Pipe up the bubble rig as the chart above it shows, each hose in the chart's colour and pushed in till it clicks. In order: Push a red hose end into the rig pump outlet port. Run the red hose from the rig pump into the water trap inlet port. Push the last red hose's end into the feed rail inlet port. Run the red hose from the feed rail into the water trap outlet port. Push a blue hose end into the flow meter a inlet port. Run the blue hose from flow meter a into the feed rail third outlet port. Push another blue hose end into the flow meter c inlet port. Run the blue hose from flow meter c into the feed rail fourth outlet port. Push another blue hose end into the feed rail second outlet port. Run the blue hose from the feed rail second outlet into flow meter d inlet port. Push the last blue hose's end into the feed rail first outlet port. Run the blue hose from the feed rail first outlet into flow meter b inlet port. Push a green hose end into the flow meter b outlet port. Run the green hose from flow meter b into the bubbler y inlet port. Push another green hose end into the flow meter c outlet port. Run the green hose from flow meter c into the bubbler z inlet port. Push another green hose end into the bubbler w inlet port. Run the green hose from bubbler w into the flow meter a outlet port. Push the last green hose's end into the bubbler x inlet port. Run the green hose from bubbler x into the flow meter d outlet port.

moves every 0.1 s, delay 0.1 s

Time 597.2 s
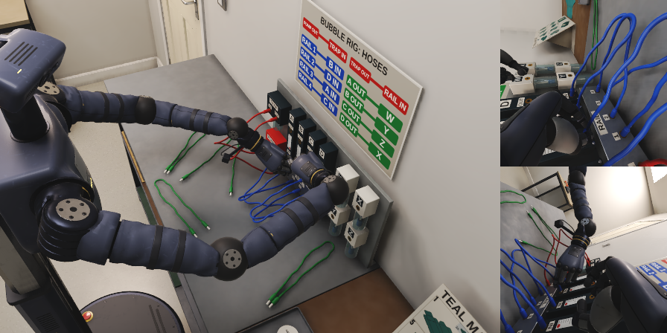C545 R542730468517579559433466566012t517528606i517566608m506544574r490541566l478539560e491704379 L533758501566568532456500590000t515464624i517444625m506456571r490460562l479461556e417718528

Lm500500497r500499498
Ll500499499
Lt501492498i502509498
L501500501t502484495i503516494m500500499r500499499
L502500503t503476490i505524489m500500498r500499498l500499499
L503500504t502473489i504526487m500500497l500499498
L504500504t503470486i506529484r499499498
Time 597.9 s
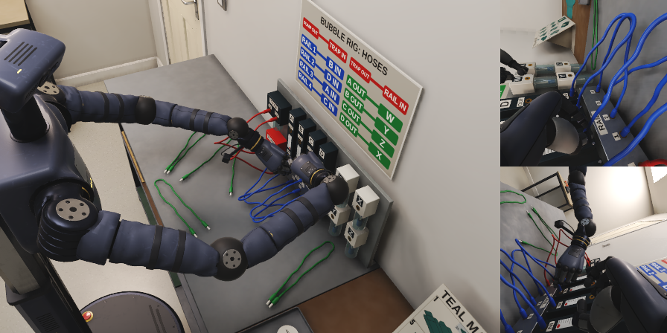C545 R542730468517579559433466565012t517528606i517566608m506544574r490541566l478539560e491704379 L533758501566568532456500590000t516463624i517446625m506456566r490458559l478459554e417718528

L504500505t504467483i507532481m500499498r499499498l500500498
L505500505t505463480i508536477
Lt505461478i508538475m500499499
Lm500500499r500500499
hold
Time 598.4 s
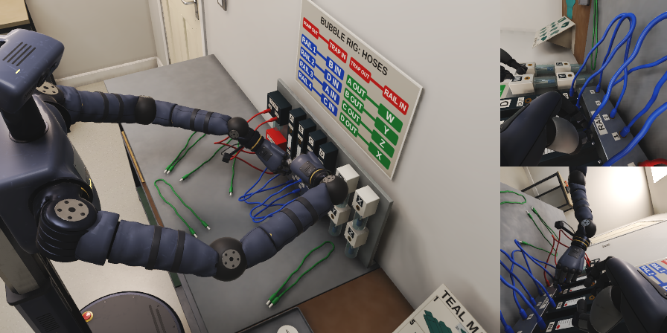C545 R541729468517579559433466565012t517528606i517566608m506544574r490541566l478539560e491704379 L534758501566569532456500590000t516462624i517446625m506455563r490457557l478459551e417718527

hold
L506499505
L508498506
L509498507
L510498508
